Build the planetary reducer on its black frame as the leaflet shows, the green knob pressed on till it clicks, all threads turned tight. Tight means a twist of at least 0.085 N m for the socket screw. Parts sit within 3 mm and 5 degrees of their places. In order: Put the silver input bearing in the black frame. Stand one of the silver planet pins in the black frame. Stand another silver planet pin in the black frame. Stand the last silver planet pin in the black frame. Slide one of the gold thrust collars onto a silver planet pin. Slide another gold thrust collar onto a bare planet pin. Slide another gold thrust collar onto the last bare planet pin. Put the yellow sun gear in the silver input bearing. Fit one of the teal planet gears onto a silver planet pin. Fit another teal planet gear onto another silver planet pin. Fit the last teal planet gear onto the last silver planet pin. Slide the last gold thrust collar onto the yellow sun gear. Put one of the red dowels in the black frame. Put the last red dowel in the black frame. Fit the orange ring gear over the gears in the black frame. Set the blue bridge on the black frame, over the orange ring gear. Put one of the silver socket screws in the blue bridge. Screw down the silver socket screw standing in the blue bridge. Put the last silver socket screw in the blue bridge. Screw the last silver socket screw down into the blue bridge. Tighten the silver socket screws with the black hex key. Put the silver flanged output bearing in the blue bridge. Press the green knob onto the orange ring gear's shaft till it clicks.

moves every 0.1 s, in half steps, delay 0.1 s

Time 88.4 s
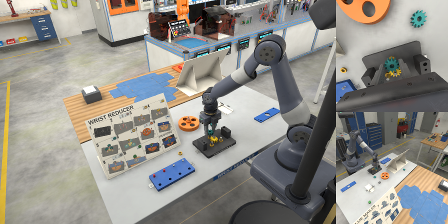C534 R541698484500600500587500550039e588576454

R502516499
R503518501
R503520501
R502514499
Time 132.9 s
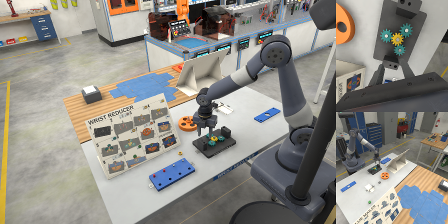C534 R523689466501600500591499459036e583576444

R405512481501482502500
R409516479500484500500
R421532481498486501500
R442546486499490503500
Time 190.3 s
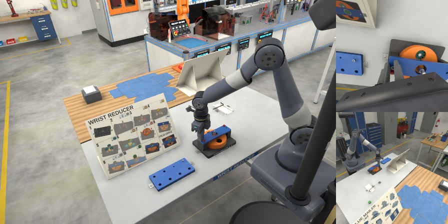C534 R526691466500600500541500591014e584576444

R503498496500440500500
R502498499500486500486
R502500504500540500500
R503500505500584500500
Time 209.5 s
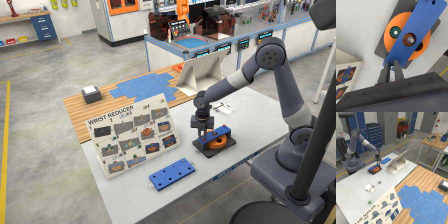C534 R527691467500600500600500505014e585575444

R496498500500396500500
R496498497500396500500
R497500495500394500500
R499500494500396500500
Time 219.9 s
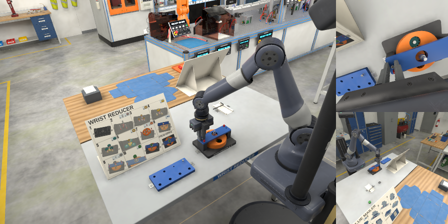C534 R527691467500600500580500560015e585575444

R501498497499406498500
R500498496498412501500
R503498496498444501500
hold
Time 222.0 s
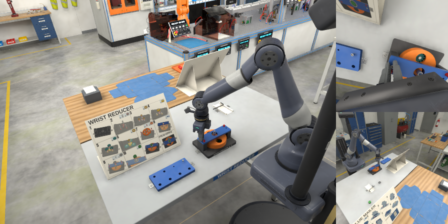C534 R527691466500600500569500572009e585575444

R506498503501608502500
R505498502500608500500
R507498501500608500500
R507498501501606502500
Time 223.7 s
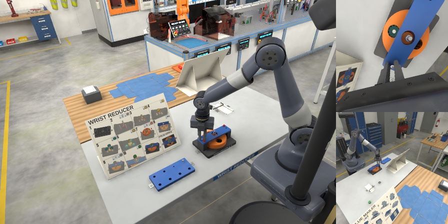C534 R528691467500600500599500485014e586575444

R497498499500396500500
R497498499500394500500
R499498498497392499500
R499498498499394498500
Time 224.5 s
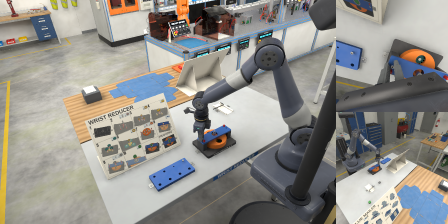C534 R526691466500600500527500596009e585575444

hold
R503498501500508500500
R503498501500546500500
R504498503500586500500
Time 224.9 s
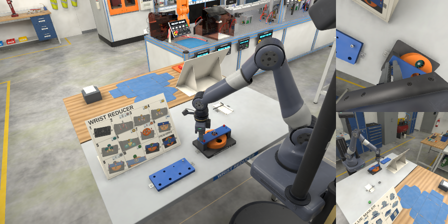C534 R526691466500600500530500596009e585576444

R506498503501604502500
R506498503501606502500
R505498502501606502500
R505498502501606502500
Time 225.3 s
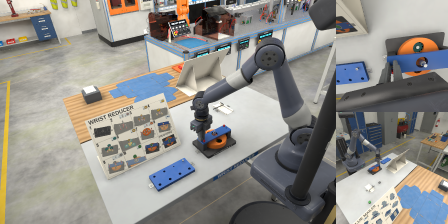C534 R527691467500600500592500539009e585575444

R507498501501608502500
R506498499500598500500
R504498500500564500500
R503498501500524500510
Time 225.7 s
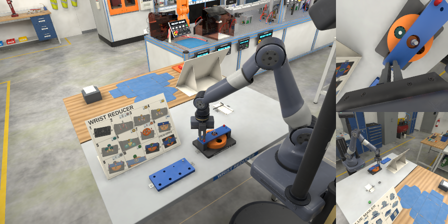C534 R528691467501600500596499473009e586575444

R503498501501504502505
hold
hold
hold
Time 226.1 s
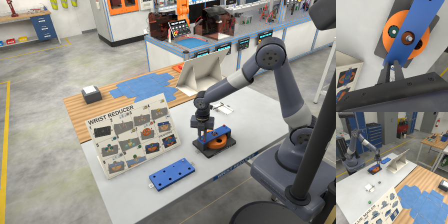C534 R528691467500600500596500471014e586575444

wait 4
R502478499
R502458499500498500500
R498460496498488501500
R491478491498478501500
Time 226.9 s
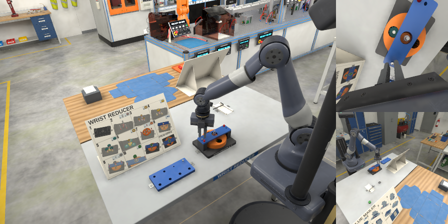C534 R528685466500600500597500475014e589573443

R478500480500470500500
R467516468500468500500
R459522463500466500500
R457522460500464500500
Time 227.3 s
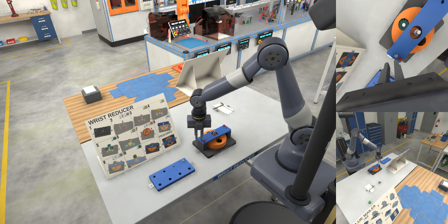C534 R521687460500600500600500499014e584575441

R457520460500466500500
R456522458500466500510
R457522460500466500500
R457522460498464501500
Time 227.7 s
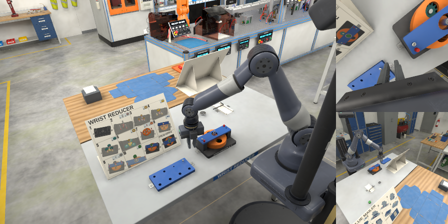C534 R511692451501600500597499525024e575580438

R458520461498466501500
R462518464500470500500
R472512474500480500500
R484508484498486501500
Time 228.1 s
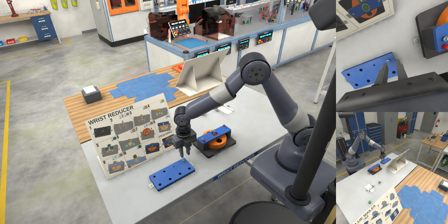C534 R502697443501600500588499547024e568585435

R493504492
R499500498501498502500
R502498499
hold
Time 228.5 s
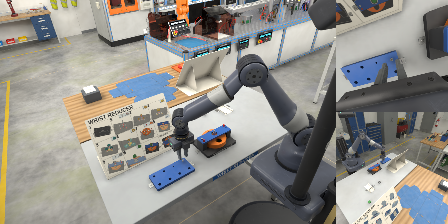C534 R501697442500600500587500549024e568586435

hold
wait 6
R504514500
R505530497
R504532498
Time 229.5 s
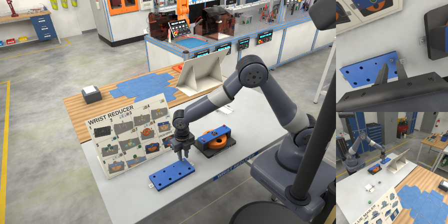C534 R502701442500600500587500549024e566587435

R504526500
R503514501
hold
hold
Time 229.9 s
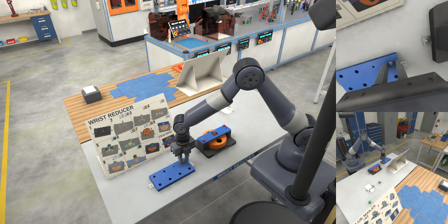C534 R502704442500600500587500549024e565589435

R503498501500500500476
hold
hold
R502498499
hold
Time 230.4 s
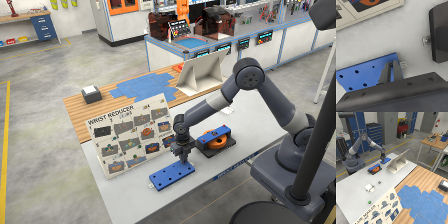C534 R502704442500600500587500549009e565589435

hold
hold
hold
R504476500
R514454504500496500500
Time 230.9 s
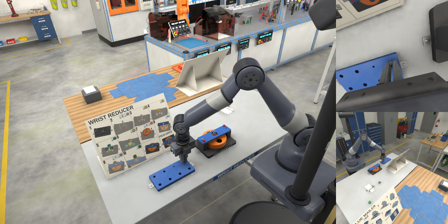C534 R502702442500600500587500549008e566588435

R548454513500484500500
R580468522500474500500
R599476526500468500500
R604480527499466498500
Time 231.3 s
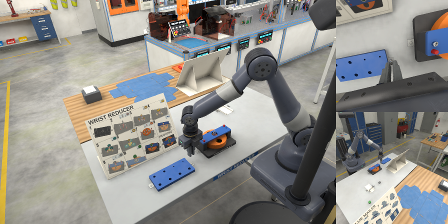C534 R517695446499600500578500563008e578578436

R607482528499466498500
R605482529499468498500
R603482530499466498500
R603482535501464497500
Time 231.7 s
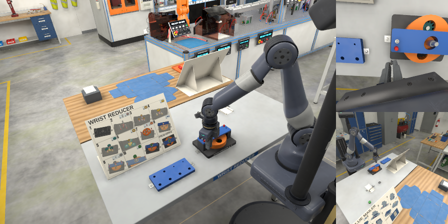C534 R539691453500600499559501581008e595570437

R595482544502464499500
R584482557500464500500
R572482573499464498500
R559482582501464497500
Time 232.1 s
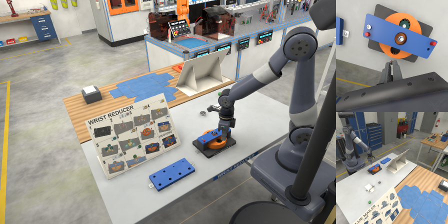C534 R558687465499600499534501594008e608566438

R541482587502466499500
R528484589502468499500
R518488570501478497500
R510492547501486497500
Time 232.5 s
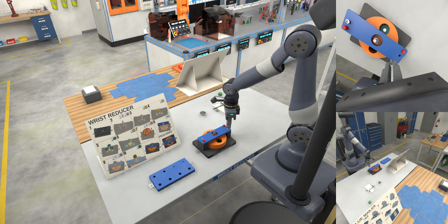C534 R565684482500600499512501599008e610566443

R503496526502492499500
hold
hold
hold
hold
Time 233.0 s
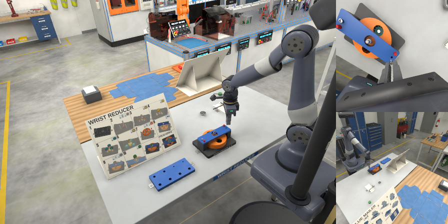C534 R565683486500600500509500600008e610566444

R503498501
hold
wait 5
R499514503
R500528504
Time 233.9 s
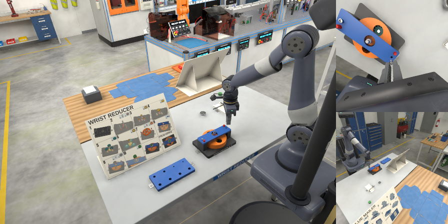C534 R565685486501600500509500600008e609567445

R500528504
R501520502
R502516499
R502512499
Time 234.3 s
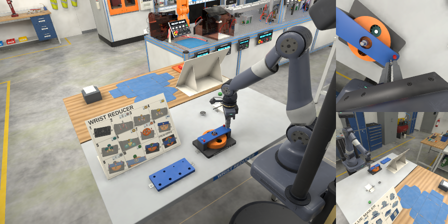C534 R565690487501600500509500600008e606568448

R500506500
R502502499500500500500
hold
hold
R501502497500542500500
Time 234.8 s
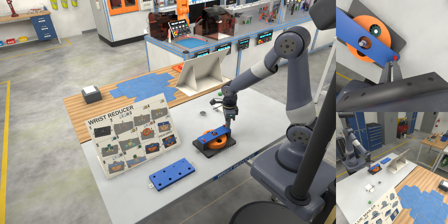C534 R564690486500600500509500600008e605568448

R500502496500586500500
R500502496500600500500
R498502496501600502500
R498502496501602502500
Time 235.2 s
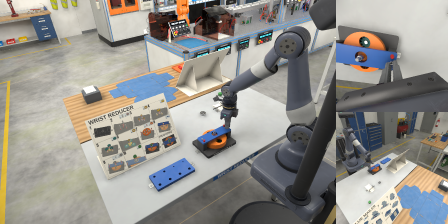C534 R564691485500600500577500564008e605568448

R496502497500602500500
R496502497500602500500
R495502498501602502500
R496502500501602502500
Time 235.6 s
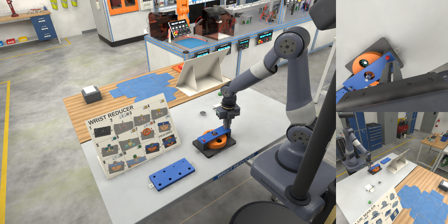C534 R563691485500600500600500503008e605568448

R496502500500596500500
R498502501500560500500
R500502500500514500510
R503502501500462500505
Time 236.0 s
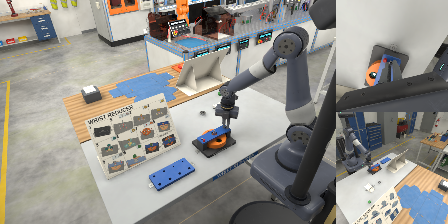C534 R562691485500600500593500464014e604569448

R504502500498418501500
R508500498498400501500
R509500500500396500500
R507500501500398500500
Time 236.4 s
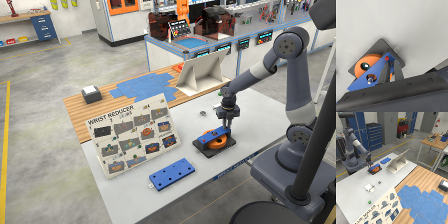C534 R563691485500600500596500528013e605568448

R506500503500398500500
R506500503500398500500
R505500504499398498500
R505500504499398498500
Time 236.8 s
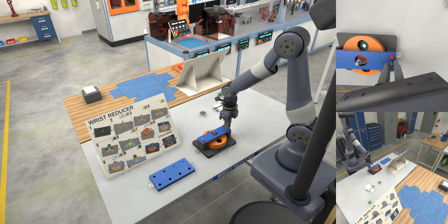C534 R564691486500600500549500587013e605568449

R503500505498406501500
R502500504498440501500
R501500502500486500487
R501498497502540499500
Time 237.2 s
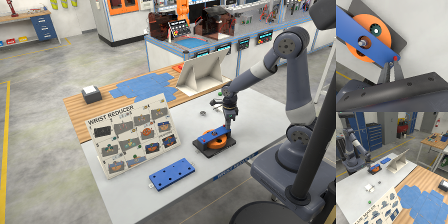C534 R565692487500600500507500600012e605569449

R502498495502584499500
R499498494501602502500
R497498495501604502500
R497498495500604500500
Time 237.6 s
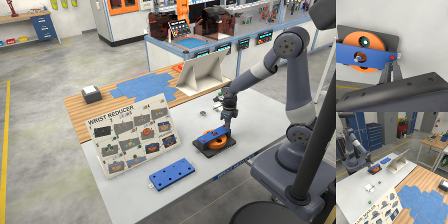C534 R564692485500600500569500572009e605569449

R495498496500606500500
R496498497501606502500
R495498498501606502500
R496498500501604502500
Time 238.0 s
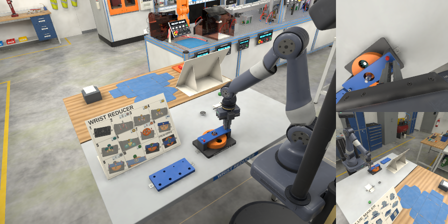C534 R563692485500600500600500500009e604569449

R496498500501598502500
R498498501500562500500
R500498500500516500510
R502498499500460500505
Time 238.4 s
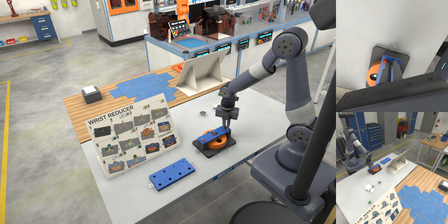C534 R562691485500600500592500460018e604569449

R506498499500416500500
R509498500500398500500
R509500500500396500500
R507500501500396500500
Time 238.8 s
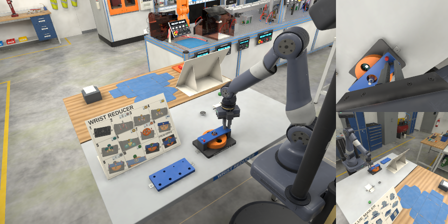C534 R563691485500600500597500525014e605568448

R506500503500396500500
R506500503499396498500
R506500503499396498500
R506498506498396501500
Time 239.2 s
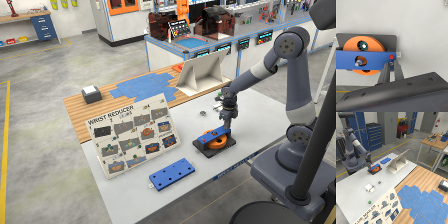C534 R564691486500600500550500587014e605568449

R504498507498402501500
R502498504500438500500
R500500500502486499486
R501500497502542499500
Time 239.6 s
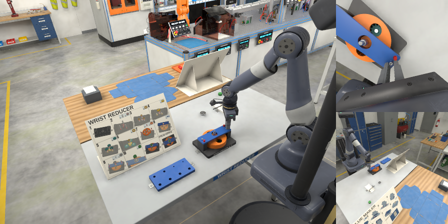C534 R565691487500600500507500600013e605569449

R502500495500584500500
R499500494500602500500
R499498494500604500500
R497498495501606502500
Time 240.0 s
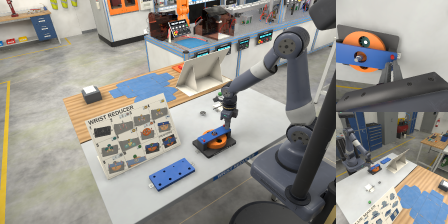C534 R564691485500600500570500572009e605569449

R495498496501606502500
R496498497500604500500
R495498498500604500500
R496498500501604502500
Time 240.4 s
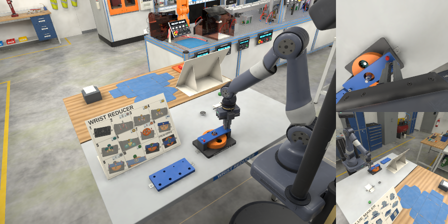C534 R563691485500600500599500489009e604569449

R496498500501598502500
R498498501501558502500
R500498500500520500500
R500498500500504500500
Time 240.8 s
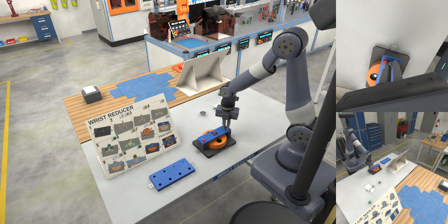C534 R562691485500600500589500455009e604569449

hold
hold
R504498498500456500510
R505498497500412500505
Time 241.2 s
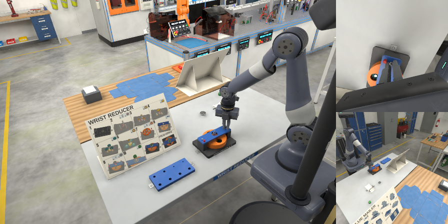C534 R562691485500600500594500467012e604569449

R506498499500396500500
R507500501500394500500
R508500502497396499500
R508500502497396499500
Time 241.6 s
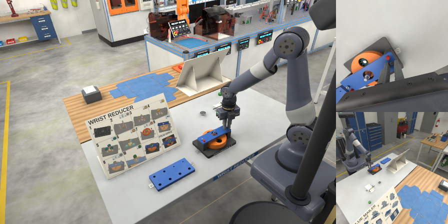C534 R563691485500600500590500544014e605569448

R506500503500394500500
R507498505500394500500
R506498506500396500500
R503500505500404500500
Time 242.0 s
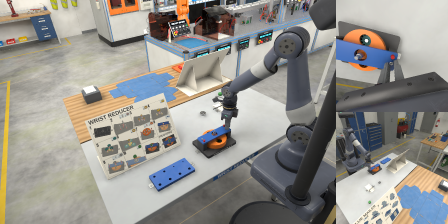C534 R565691486500600500531500595014e605568449

R502500504500440500500
R503500501500486500486
R501500497500540500500
R499498494500584500500
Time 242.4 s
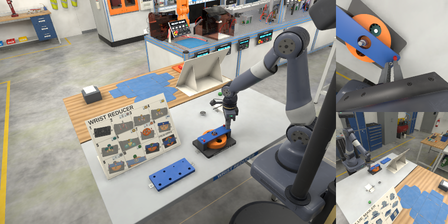C534 R565691486500600500519500598009e605569449

R497498495500602500500
R497498495500606500500
R495498496503606501500
R496498497503604501500
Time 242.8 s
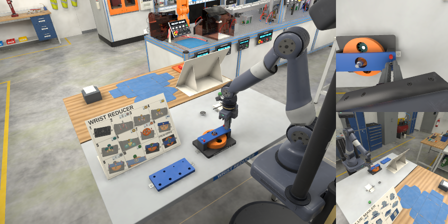C534 R564691485500600500583500556009e605569448

R495498498501602502500
R495498498501606502500
R494498501501604502500
R495498503501596502500
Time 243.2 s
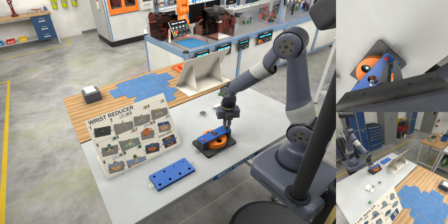C534 R563691485500600500598500481009e604569449

R496498502501562502500
R500498500501516502510
R503498501500458500505
R506498499500416500500
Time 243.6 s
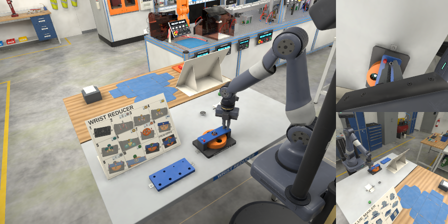C534 R562691485500600500595500468015e604569449

R508500498500398500500
R509500500500394500500
R508500502498396501500
R508498502497394499500
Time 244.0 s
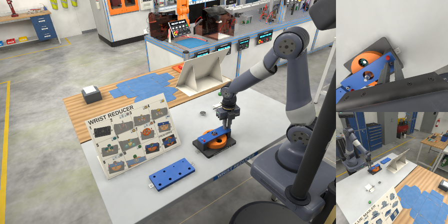C534 R563691485500600500590500543014e605568448

R506498503499394498500
R505500504500396500500
R506500506500396500500
R505500504500402500500
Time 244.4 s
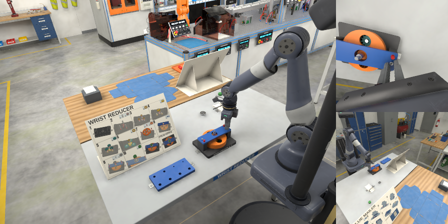C534 R564691486500600500532500595014e605569449

R502498504500438500500
R501500502500486500486
R501500497500542500500
R500500496500584500500
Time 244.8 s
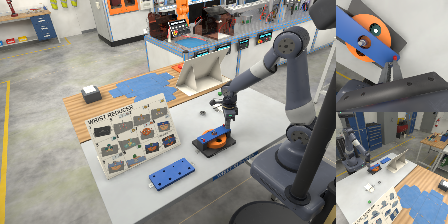C534 R565691486500600500519500598009e605569449

R499498494500602500500
R497498495500604500500
R497498495503604501500
R495498496503606501500
